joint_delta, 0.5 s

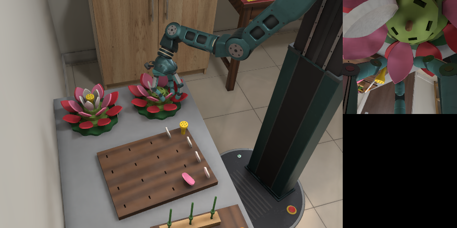R joints 66 24 62 45 -84 131, 333 -294 93, 5 47 -88, -98 18 5, 50, tips 0 -33 153, 30 17 153, -28 16 152. Torso joints 779. Base. Camera 913 504 1057, -40 -55 -74, -83 56 3

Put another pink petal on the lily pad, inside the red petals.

R499495537498478523507t500496500i503502500m497502500 B500500500
